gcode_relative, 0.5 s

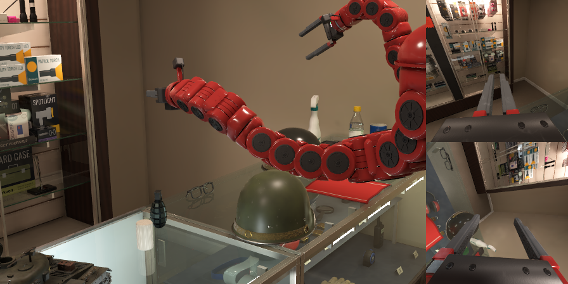R 732 -425 1486, 86 -7 -51, 47 -28 84, 80. L 893 157 1377, 94 -33 -8, -33 -95 -1, 13. Camera -171 1182 1577, 62 -75 -23, -77 -63 -2

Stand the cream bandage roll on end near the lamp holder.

T1 G91 G1 X0.0 Y0.5 Z0.1
T2 G91 G1 X-38.2 Y40.7 Z-100.9 A0.4 B0.6 C2.4 S39.4
